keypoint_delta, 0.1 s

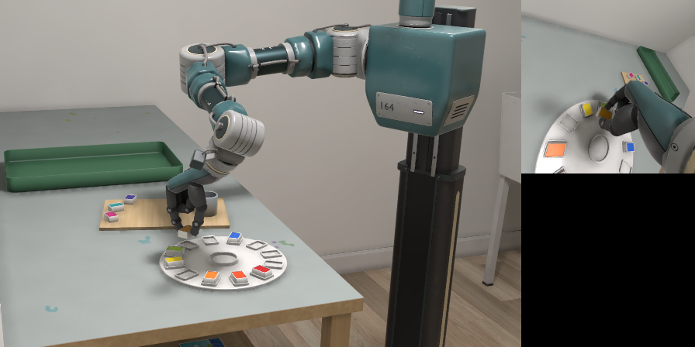R -125 519 1309, 1 100 1, -87 0 50, 9, tips 15 29 125, 15 62 126, 7 44 69, -9 41 61, -21 39 56. Base. Camera 601, 1 30 95, 100 -3 0

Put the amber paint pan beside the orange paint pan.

R506515457489500502507499497t500506499i501494499m500500500r500500500l501499501 B500500500
